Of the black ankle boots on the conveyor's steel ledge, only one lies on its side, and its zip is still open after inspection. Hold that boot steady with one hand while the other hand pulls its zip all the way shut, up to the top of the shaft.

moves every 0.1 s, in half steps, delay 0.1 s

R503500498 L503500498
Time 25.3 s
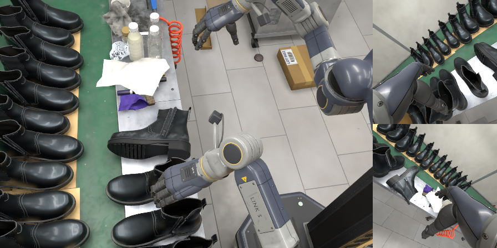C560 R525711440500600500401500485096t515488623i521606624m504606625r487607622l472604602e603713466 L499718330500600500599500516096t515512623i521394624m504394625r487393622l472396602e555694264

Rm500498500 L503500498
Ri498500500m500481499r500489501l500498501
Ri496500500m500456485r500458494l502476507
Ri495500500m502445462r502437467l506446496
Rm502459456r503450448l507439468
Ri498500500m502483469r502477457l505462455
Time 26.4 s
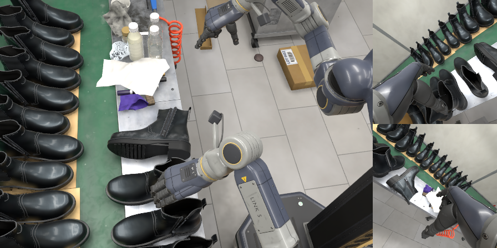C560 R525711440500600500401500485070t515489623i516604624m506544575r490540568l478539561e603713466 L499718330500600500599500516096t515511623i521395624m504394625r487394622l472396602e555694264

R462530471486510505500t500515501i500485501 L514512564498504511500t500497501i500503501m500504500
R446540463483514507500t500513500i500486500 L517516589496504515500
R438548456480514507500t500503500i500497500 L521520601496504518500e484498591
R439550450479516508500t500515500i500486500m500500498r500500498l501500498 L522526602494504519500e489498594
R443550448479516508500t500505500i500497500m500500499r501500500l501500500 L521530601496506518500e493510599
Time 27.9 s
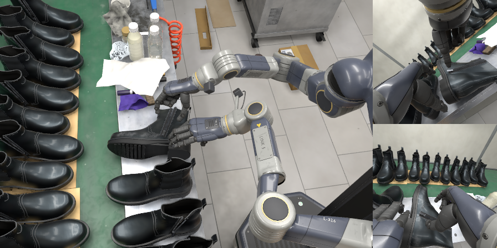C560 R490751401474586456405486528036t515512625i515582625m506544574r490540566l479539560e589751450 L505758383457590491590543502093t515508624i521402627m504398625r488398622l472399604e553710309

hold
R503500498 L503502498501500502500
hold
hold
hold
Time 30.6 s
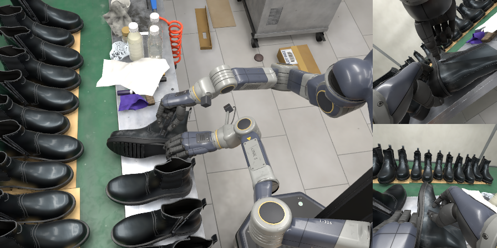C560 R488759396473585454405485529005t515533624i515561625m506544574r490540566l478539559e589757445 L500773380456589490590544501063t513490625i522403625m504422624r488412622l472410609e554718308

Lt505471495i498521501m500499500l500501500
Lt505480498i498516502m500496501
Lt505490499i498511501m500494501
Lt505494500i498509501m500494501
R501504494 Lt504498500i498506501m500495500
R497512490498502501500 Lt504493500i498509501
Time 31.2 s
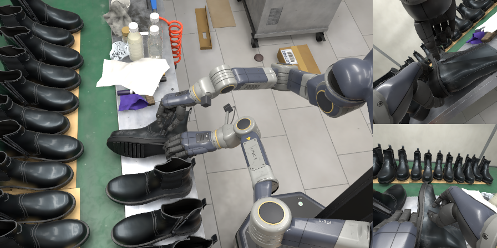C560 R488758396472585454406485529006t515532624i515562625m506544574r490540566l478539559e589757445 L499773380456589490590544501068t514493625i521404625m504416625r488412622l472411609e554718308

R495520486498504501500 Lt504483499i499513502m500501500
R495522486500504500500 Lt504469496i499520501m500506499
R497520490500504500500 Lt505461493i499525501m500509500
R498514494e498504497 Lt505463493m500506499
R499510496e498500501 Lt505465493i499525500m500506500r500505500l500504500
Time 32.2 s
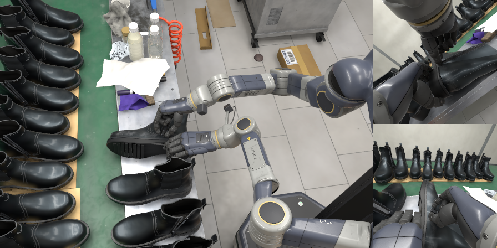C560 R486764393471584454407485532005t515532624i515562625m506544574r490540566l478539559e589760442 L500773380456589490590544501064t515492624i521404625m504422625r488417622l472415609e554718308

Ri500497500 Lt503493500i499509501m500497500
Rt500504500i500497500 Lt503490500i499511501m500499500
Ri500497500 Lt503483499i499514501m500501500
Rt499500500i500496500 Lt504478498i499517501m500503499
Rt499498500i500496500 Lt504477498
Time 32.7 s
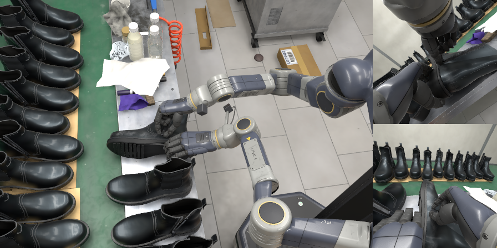C560 R486764393471584454407485532000t516536624i516557625m506544574r490540566l478539559e589760442 L499773380456589490590544500067t515493624i521405625m504418625r488417622l472415609e554718308

Rt501515495i502486495m500500499r500500499l501500499 Lt504479498i499515501
Rt503531486i505473485m500500497r500500497l501500497 Lt503482499i499514501
Rt506542475i509463474 Lt503485499i499513501m500499500
Rt505535481i507470481m500500497r500500497 Lt503487499i499512501
Rt503527488i504477488m500500497r500500497l501500498 Lt503488500i499511501m500498501
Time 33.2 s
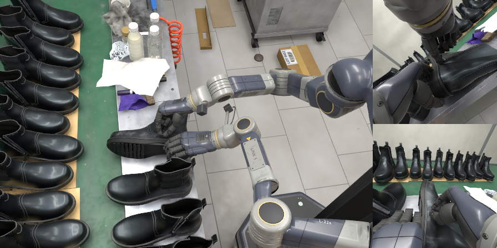C560 R486764393471584454407485532000t515538624i517554625m506544572r490540563l479540557e589760442 L499773380456589490590544500065t515493624i521405625m504420624r488417622l472415609e554718308

Rt502519493i503484493m500500497l501500498 Lt503489500
Rm500500497r500500497l500500498
Rm500500497r500500497l500500498 Lt503486499i499511501
R503500500 Lt503484499i499513501m500501500
R505500506m500500497r500501498l500501498 L504500495
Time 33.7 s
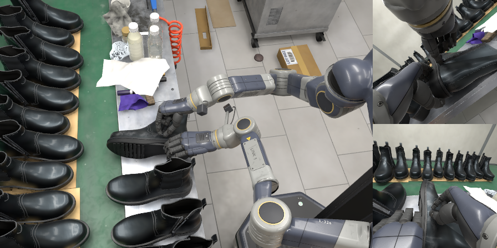C560 R486764393471584454407485532000t515538624i517555625m506544567r490540559l479540554e589760442 L499773380456589490590544501067t515494624i521405625m504418625r488417622l472415609e554718308

R508502514 L503500493i499512501
R510504525t502521491i503481491m500500497 Lt503487500
R513506532t503525488i504477488m500501498r499501499l500501499 L503500493t502488500i498511501m500499500
R514508537t503529486i504473486 Lt502489500i498510501
R516508543t502533483i504470482r499501499l500501499e527498510
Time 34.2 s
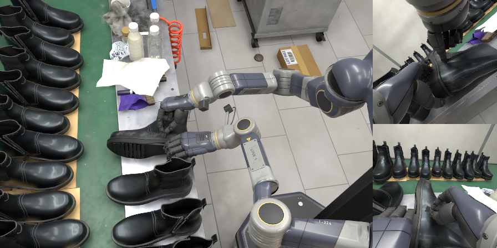C560 R487765398471584454406485532000t518538624i518555625m506544563r490541557l479541552e593761442 L499773380456589491590544500067t516493624i522405625m504419625r488417622l472415609e554718307

R519510553503502500500t501537479i506467479r500502499e529496513 Lt502487500i497511501
R519514560t500541475i507465476e530496511 Lt499485499i497513501m500501500
R517516564t500541476e527496510 Lt497484499
R515516548e520496508 L499498498t496505500i501500500m500496500r500497500l500497500
R514516539t502539477i508464476e516496505 Lt496510500
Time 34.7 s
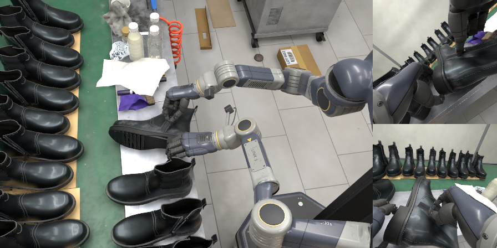C560 R491767410470584454407484532000t520538624i517554624m506545563r490543556l478542551e602761444 L500773380455589491589545500051t518484624i520417626m504419625r488417622l472415609e554718307

R509512526 Lt496511500
Lt499504500
Lt501500500
Lt501498500
R502500499500500500500
hold
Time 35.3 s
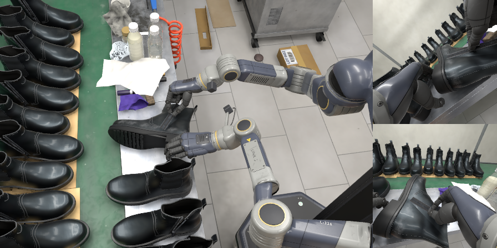C560 R493768415470584454407484532000t521539624i517554624m506545563r490543556l478542551e605761445 L499772379455589490589545501063t514493624i521415626m504415625r488415622l472412609e554718307

hold
hold
hold
L502500496t501500500i500499500m500501500
Lt500505501i498494501m500511498r500506499l500502501
Lt500512501i496487500m501533479r500527489l502518500
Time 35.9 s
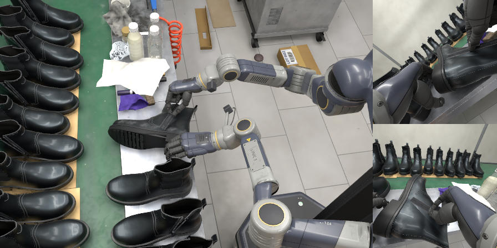C560 R493768415470584454407484532000t520539624i517554624m506545563r490543556l478542551e605761445 L499772379455589490589545501063t515492624i521414626m504415625r488415622l472412609e553718307

L503500498t500517499i495483498m502538461r502543466l506542487
Lt500515498i496487497m502526456r503536451l507545463
Lr502516459l504527453
Lm501502488
Li500499500m501501496
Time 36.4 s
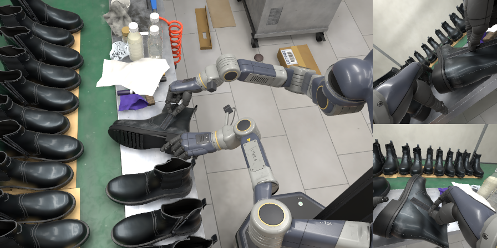C560 R493768415470584454407484532000t520539624i517554624m506545563r490543556l478542551e605761445 L499772379455589490589545501072t515512623i515395624m506456577r490460570l479462568e553718307

Lr500500498l500499497
Lm500500499l501500498
Lt500496501i500503501
L499492506499506496500t500493502i500504501r500500499
L495484514496512488500i500501500l500500499
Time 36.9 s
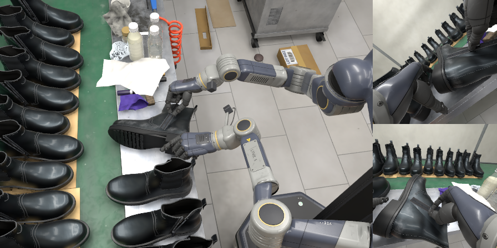C560 R493768415470584454407484532000t520539624i517554624m506545563r490543556l478542551e605761445 L499772379456589491590545500069t515510623i515396624m506457574r490460566l479461560e553718307

L491484519495516484500t501488501i500507501
L492488523497516485500t500489500i500515501
L492494520498514487500t500491499i500515501
L498500518497512490500t499492499i500498500
L501502512t502487501i501510501m500500499
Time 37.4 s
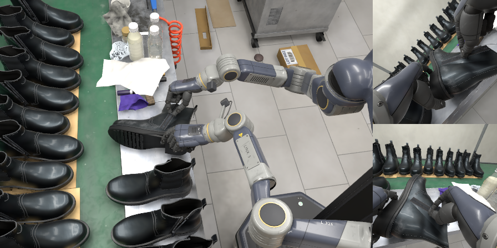C560 R493768416470584454407484532000t520539624i516554624m506545563r490543556l478542551e605761445 L497769385467594492594532487051t514499624i515409625m506457574r490460566l479461560e553715307

L502502506500502497500t504468499i502529499m500500497r500500497l500499498
Lt506453493i504547492l501500497
Rt502533482i507467480m500500499 Lt506451491m500500497r500500497l501499497
Rt502531484i507470482 Lt506448488i504540490m500500497r500500497l501499497
Rt503535481i508467479 L504500499i504539491m500500497
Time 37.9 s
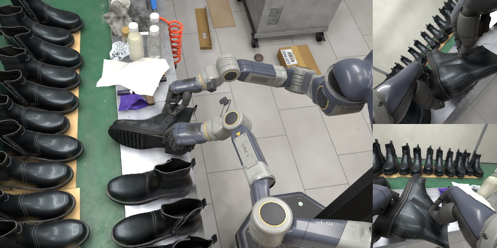C560 R493768416470584454407484532000t520539624i516554624m506545562r490543556l478542551e605761445 L496770386469595492594529485047t512498625i515416626m506456570r490460562l479461556e553715307

Rt503538477i508464475 Lt507450490m500500497r500500497l500500498
Lm500500497r500499497l500500498
hold
Rt503538478 Lt506450489m500500497r500499498l500499498
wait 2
R499502491501494502500 L506502495502496503500t507451490m500499499r500499499l500499499
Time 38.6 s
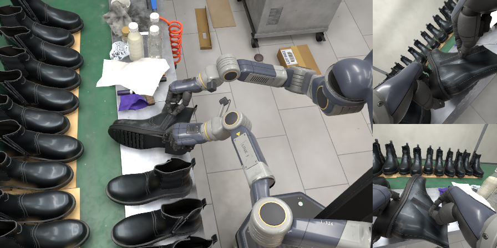C560 R493768416470584454407484532000t520539624i517554624m506545562r490543556l478542551e605761445 L496770386469595492595529485047t512497624i516415625m506456564r490459558l478459552e553715307

R497502485502488503500 L510504490504490505500
R494502477502484503500 L513504483504484505500t507449489i502540491m500499499l500499499
R490502473504482502500 L515504479504482505500r499499499
R491502474504484502500 L512504482504484505500e506502518
R496500481502488503500 L509502486502486503500
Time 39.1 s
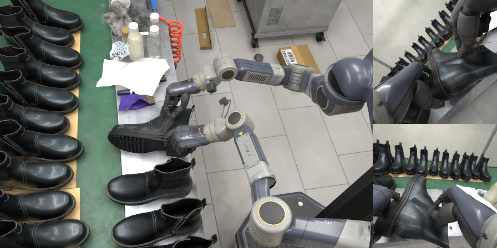C560 R492768413473584453404482521000t520539624i517554624m506545562r490543556l478542551e603759446 L498771383468594491595532496047t512497625i516415625m506455563r490458556l478458551e553717308

R499500488
R500500493501498502500 L504498495501496502500t507451489
hold
L505498496
hold
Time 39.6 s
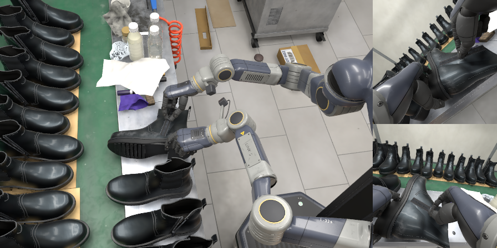C560 R490768410475584453403480515000t520539624i517554624m506545562r490543556l478542551e601759447 L499772382467594491594533502047t512497624i515415625m506455563r490457556l478458551e554716309

R503502498
R506502501 L504498495
R506502505 L503498493
R507504513
R508506519 L501498492
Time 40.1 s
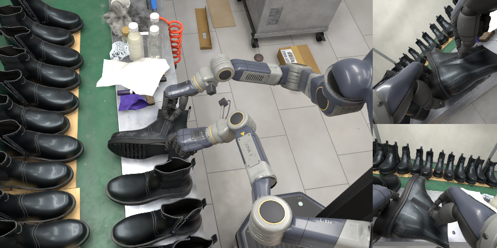C560 R491768411475584453403480515000t520539624i517554624m506545562r490543556l478542551e602759446 L499772382467594491594533502047t513497624i515415625m506455563r490457556l478458551e554716308

R509506523e505490506
R510506525
R510506525
R508506521
R507504517
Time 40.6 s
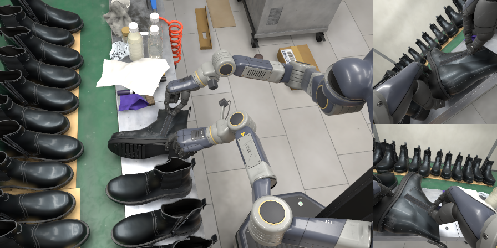C560 R492769417475584453403480515000t521539624i517554624m506545562r490543556l478542551e605758447 L499772381467594491594533501047t513497624i516415625m506455563r490457556l478458551e554716308

R507504513
R505504511
R505502511
hold
hold
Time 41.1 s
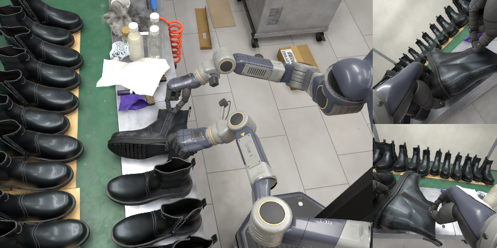C560 R493770419475584452403479515000t522539624i517554624m506545562r490543556l478542551e606758447 L499771381467594491594533501047t513497624i516415625m506455563r490457556l478458551e554716308

Rt501526488i505474486 Lt503466497i501527497
Rt500506498i501493498 Lt501492500i500507500
Rt500499500i500501500 Lt500501500i500499500
R505502506t499498500i500502500 Lt500502500i500498500
Rt499497500i500503500 Lt500502500i500497500
Rt498494500i499505500m500500501r500500501l500500501 Lt500503500i500494500m500500501r500500501l500500501
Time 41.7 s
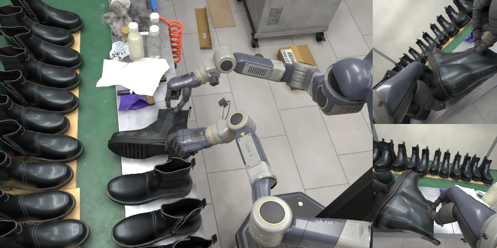C560 R493770421475584453403480515000t523536624i517557625m506545562r490543556l478542551e607758447 L499771381467594491594533502053t514501624i516413625m506455563r490457556l478458551e554716308

R503500498t495493500i499507500m500499505r500498504l500498504 L503500498t501507500i499489500m500501505r500500503l501502503
Rt494495500i499504500m500497506r500499503l500499503 Lt501506500m500501506r500501504l501503504
Rt494498500i499502500m500500506r500498506l501498505 Lt501501500m500500506r500502507l500501504
Rt494499500m500500503l500500503 Lt501497500m500500506l500500502
R503494498m500500502r500500504l500500503 L504494499m500500505r500499503l500500502
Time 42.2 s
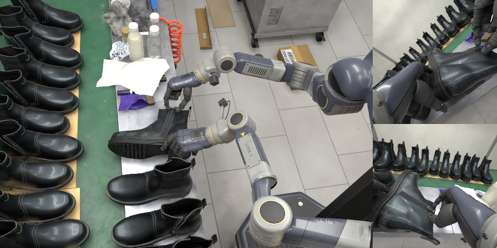C560 R494770421475584453403480516008t518530624i516563625m507543569r490541561l478540556e607758447 L499771381467594491594534502063t515507624i515401625m506456569r490459562l478460556e554716308

R508478501t496499501i500501501m500500502r500500502l500500502 L507476500r500500502
R518458504m500500502r500500502 L517454503m500500502r500500502l500500502
R537434510t501501500m500500502 L536430509
R553422516m500500502r500500502l501500501e517468527 L555418512r500501501l501500502e504462519
R566424516m500500502 L577428514e505464524
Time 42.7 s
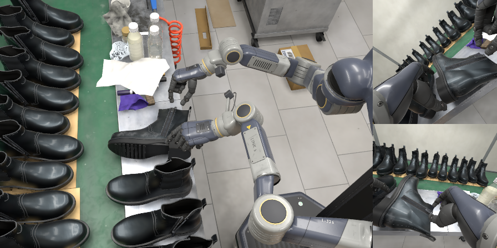C560 R499759423475584453403480516009t514529625i515564626m507543571r490540565l478540558e608756449 L503759383467594491594534502061t515505624i515401626m506456574r490459566l478460558e553712308

R571436513m500500502e524492505 L587448511e507476527
R561454510499498498500m500500502l500499501e512512489 L577468508l500501501
R546470506e502516486 L557484503
R524486502e497510492 L530494501
hold
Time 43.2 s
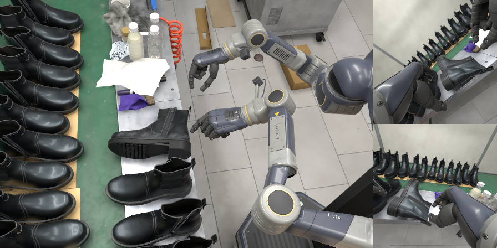C560 R514746426475584453403480515008t515530624i515564626m507543574r490540566l479539560e616754450 L522749385466594491594534502061t515505624i515401626m506456574r490460566l478461560e554705311

hold
hold
hold
hold
hold
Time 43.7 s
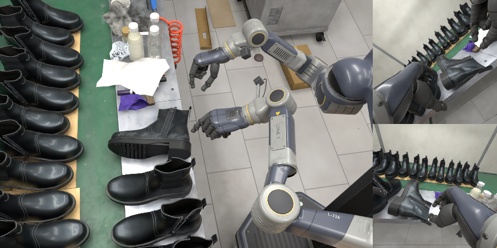C560 R514746426475584452403480515008t515530624i515564626m507543574r490540566l479539560e616755450 L522749385467594491594534502061t515505624i515401626m506456574r490460566l478461560e554705312

hold
hold
hold
hold
hold
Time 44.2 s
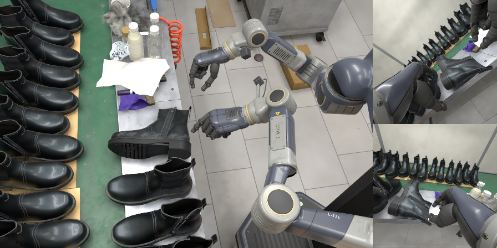C560 R514746426475584452403480515008t515530624i515564626m507543574r490540566l479539560e616755450 L522749385467594491594533502061t515505624i515401626m506456574r490460566l478461560e554705312

done
